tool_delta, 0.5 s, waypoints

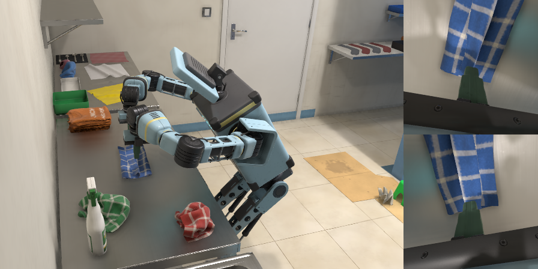R -306 899 1692, -3 100 -7, -95 -5 -32, 0. L -253 898 1508, -9 99 8, 95 6 31, 0. Base. Camera 1887, 2 46 89, 100 -3 0

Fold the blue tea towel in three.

R511539534509504501501 L511458535491504500501 B500500500
